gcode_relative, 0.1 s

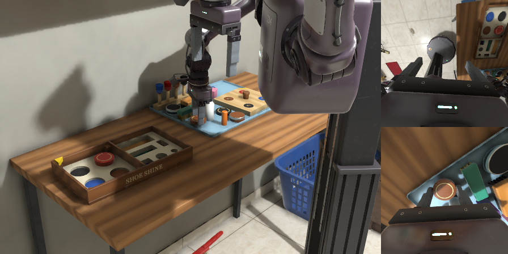R 264 -425 29, 0 0 -100, 24 -97 0, 58. L 272 130 418, 0 0 -100, 52 -85 0, 110. Base. Camera 366 1067 734, -5 -89 -44, -100 5 1

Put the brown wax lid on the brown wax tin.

T1 G91 G1 X0.2 Y0.6 Z19.0 A0.0 B0.0 C0.0 S48.4
